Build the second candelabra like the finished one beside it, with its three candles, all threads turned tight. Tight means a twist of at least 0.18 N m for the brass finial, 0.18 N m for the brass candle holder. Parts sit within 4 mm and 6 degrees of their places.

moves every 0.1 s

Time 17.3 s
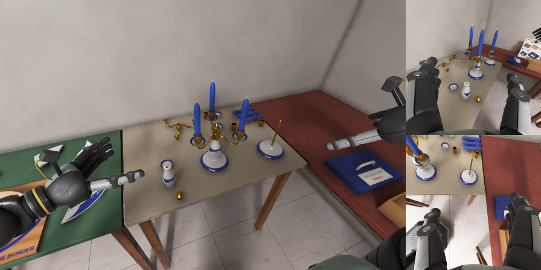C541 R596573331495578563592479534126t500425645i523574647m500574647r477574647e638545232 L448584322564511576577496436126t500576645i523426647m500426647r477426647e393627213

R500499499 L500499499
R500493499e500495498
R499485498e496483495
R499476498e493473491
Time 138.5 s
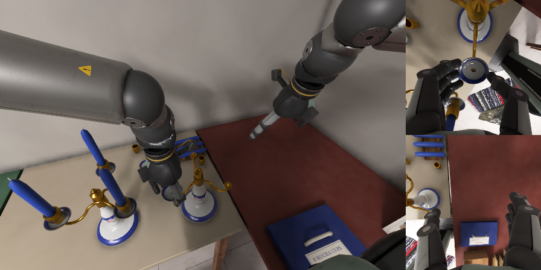C541 R553577346499594535591486539126t500425645i523574647m500574647r477574647e618512290 L478605311500600501564501423051t500535645i523470647m500467647r477473646e421499273

hold
hold
L500502499
L500504499
L499504499
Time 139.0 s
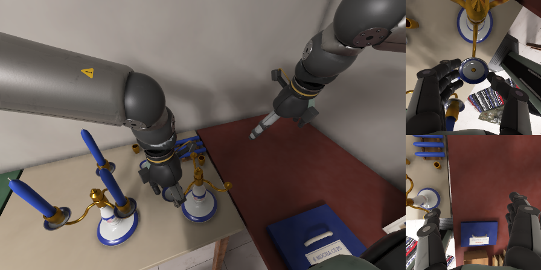C541 R553577346499594535591486539126t500425645i523574647m500574647r477574647e618512290 L478606311500600501564501423051t500535645i523470647m500467647r477473646e421499274

L499503499
hold
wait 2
Lt500496499i500503499m500504499
L500499498500499500500t500499500i500501500m500501500
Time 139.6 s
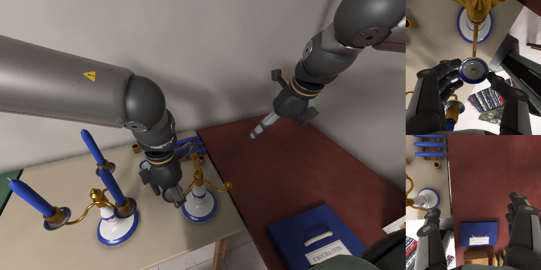C541 R553577346499594535591486539126t500425645i523574647m500574647r477574647e618512290 L478607311500600501564501423051t500535645i523469647m500466647r477473646e421500274

Lt500501500i500499500m500499500r500499500
L499500499500501500500i500499500
L499500499t500501500i500499500m500499500r500498500
Lt500501500i500498500m500499500r500498500
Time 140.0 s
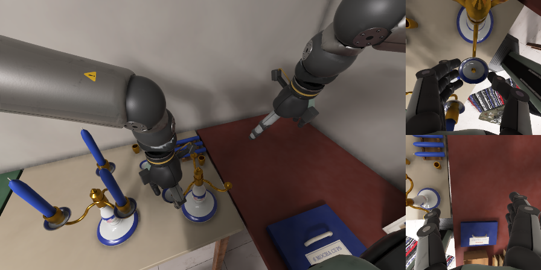C541 R553577346499594535591486539126t500425645i523574647m500574647r477574647e618512290 L478607311500600501564500423054t500537645i523468647m500465647r477472646e421500274

Lt500505500i500494500m500495500r500494500
Lt500507500i500492500m500494500r500489501
Lt500505500m500495500
L499499499500499500500t500502500m500498500
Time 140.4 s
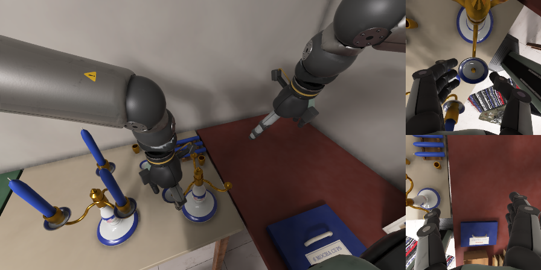C541 R553577346499594535591486539126t500425645i523574647m500574647r477574647e618512290 L478607311500600501564500423064t500541645i523461647m500460647r477463647e421500274

Lr500497500
Lr500498500
hold
hold
L500488498501499500500
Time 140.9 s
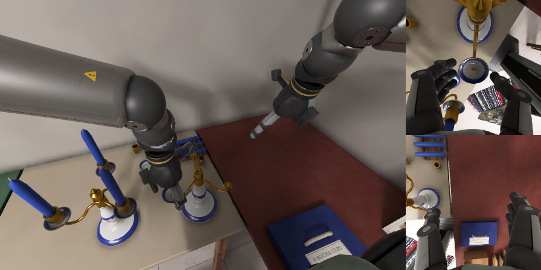C541 R553577346499594535591486539126t500425645i523574647m500574647r477574647e618512290 L478607311500600500565500424064t500542645i523460647m500460647r477460647e421500274

L500475496501498500500
L500464489503491499500
L500458481505484498500
L500456475507478497500
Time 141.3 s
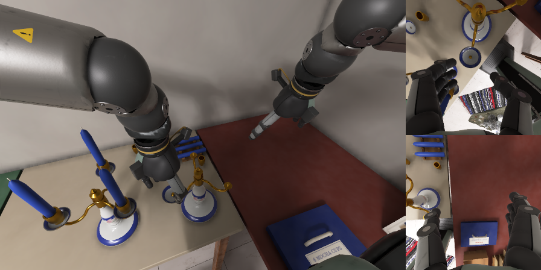C541 R553577346499594535591487539126t500425645i523574647m500574647r477574647e618512290 L479591306501600507577503436064t500542645i523460647m500460647r477460647e416493266

L498458472507475497500e484482468
L496460472507475496500e483483465
L493460472507475495500
L486460473506475495500
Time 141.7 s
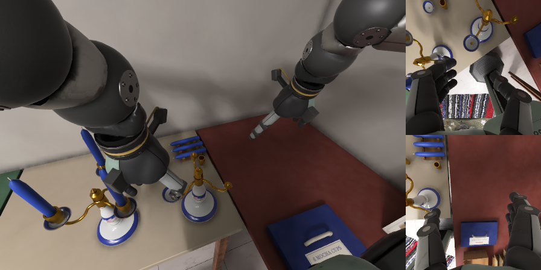C541 R553577346499594535591487539126t500425645i523574647m500574647r477574647e618512290 L476573294503598519595503470064t500542645i523460647m500460647r477460647e408486251

L477461476505476495500
L469467482504477495500
L462472487504476495500
L458479492504475494500
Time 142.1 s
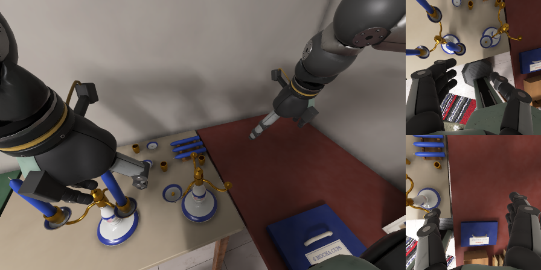C541 R553577346499594535591487539126t500425645i523574647m500574647r477574647e619512290 L462560288503596527600496505064t500542645i523460647m500460647r477460647e395486234

L458485495504474494500e473512468
L466491496503478495500e481510475
L475493497503482495500e486508482
L484495498503487497500
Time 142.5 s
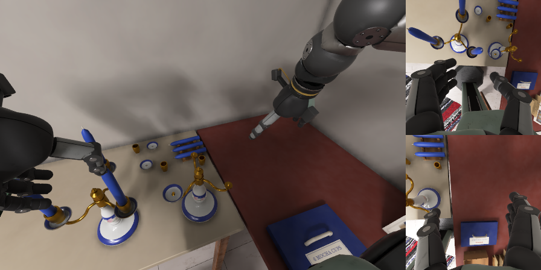C541 R553577346499594535591486539126t500425645i523574647m500574647r477574647e619512290 L449556287502594533593486535064t500542645i523460647m500460647r477460647e385491222

L491496498502492498500
L495497498501495498500
L497497498501496499500
L498498498
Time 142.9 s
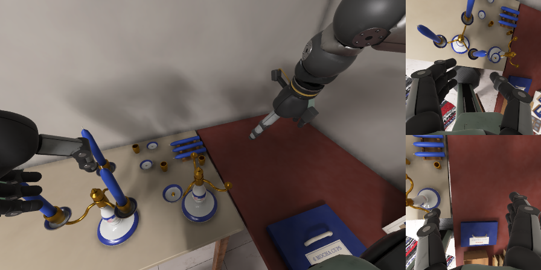C541 R553577346499594535591486539126t500425645i523574647m500574647r477574647e619512290 L447555287501594535589483542064t500542645i523460647m500460647r477460647e383493220

hold
L500499498
hold
B500501500
B500509500
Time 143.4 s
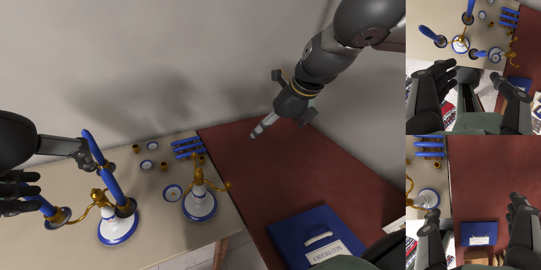C541 R553577346499594535591487539126t500425645i523574647m500574647r477574647e619512290 L447555287501594535589484542064t500542645i523460647m500460647r477460647e383492219

B501524500
B501540500
B501548500
B501548501
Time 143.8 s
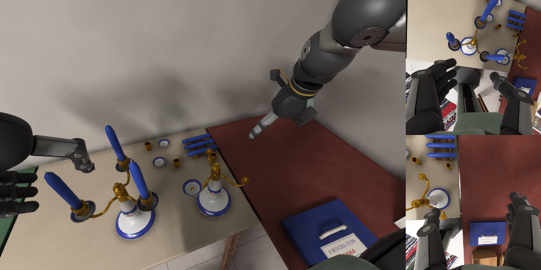C541 R552577346499594535591486539126t500425645i523574647m500574647r477574647e621511291 L446555286501594535589483542064t500542645i523460647m500460647r477460647e386493220

B502542501
B501529500
hold
hold
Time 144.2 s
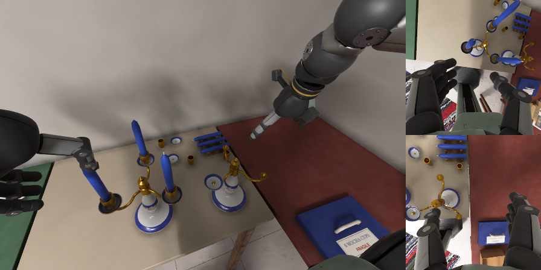C541 R554577347500594535591486539126t500425645i523574647m500574647r477574647e621512291 L448555287502594535589483542064t500542645i523460647m500460647r477460647e386492220

hold
hold
hold
hold
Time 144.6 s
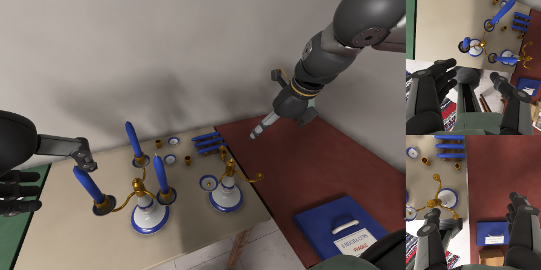C541 R553577346499594535591486539126t500425645i523574647m500574647r477574647e618512290 L447555287501594535589483542064t500542645i523460647m500460647r477460647e383492219

hold
hold
hold
hold
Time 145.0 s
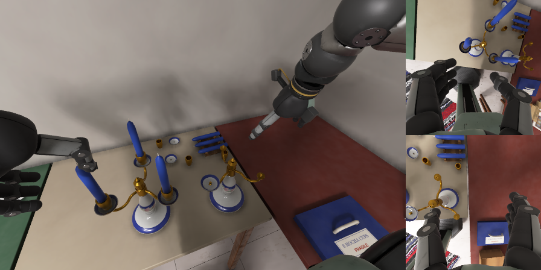C541 R553577346499594535591486539126t500425645i523574647m500574647r477574647e619512290 L447555287501594535589483542064t500542645i523460647m500460647r477460647e383492219

R493494501499506503500t500502500i500498500m500498500r500498500
R484491504499513506500t500505500i500495500m500495500r500495500e489493509
R471497509500517509500t500508500i500492500m500492500r500492500e483493517
R460507514501519512500t500510500i500490500m500490500r500490500
